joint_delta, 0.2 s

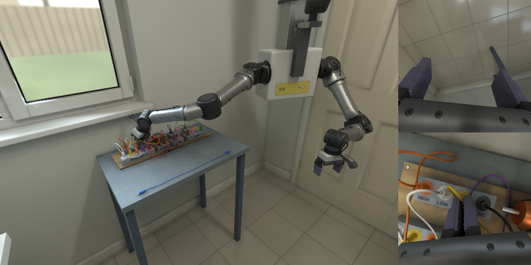R joints 70 45 110 63 -96 -48 23, 106 -902 874, -39 -41 -83, -78 62 6, 4. L joints 39 13 -62 94 41 -102 64, 449 4 765, 0 0 -100, 0 -100 0, 94. Torso joints 314. Base. Camera 1133 -692 1371, -90 12 -43, 15 99 -5

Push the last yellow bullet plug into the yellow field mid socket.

R497504496490500496506513 L501500501501501498501500 B500500500
